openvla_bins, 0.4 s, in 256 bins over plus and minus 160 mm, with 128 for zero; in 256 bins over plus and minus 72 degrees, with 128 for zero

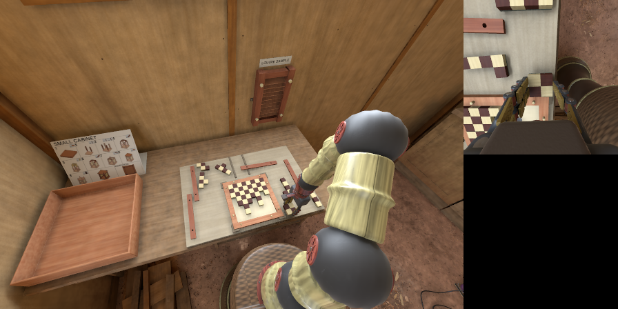R 320 285 939, 0 63 78, 29 74 -61, 54. Base. Camera 970, 0 -63 -77

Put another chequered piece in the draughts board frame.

106 116 112 128 110 106 88 128 128 128
